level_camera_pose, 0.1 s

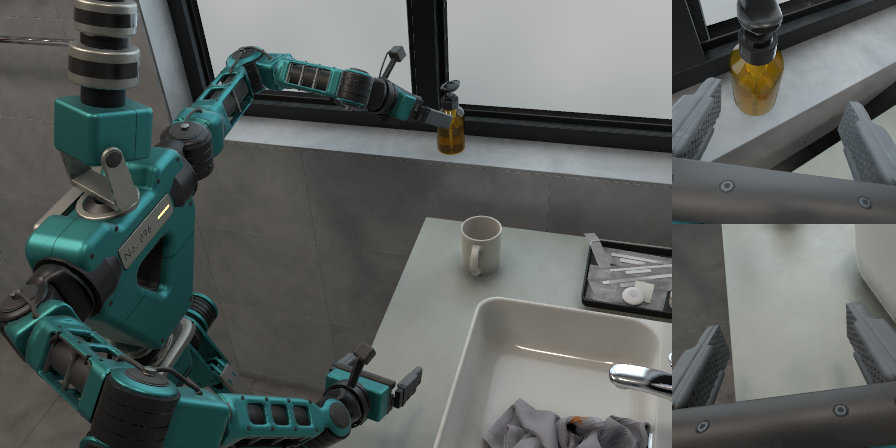R -28 963 852, 43 40 81, 88 1 -48, 94. L 100 818 1405, 69 57 43, 53 0 -85, 94. Camera 1063, -7 61 79, 99 11 0
R493741463543540581588501452094 L525705601569557543553500415094

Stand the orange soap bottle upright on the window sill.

done
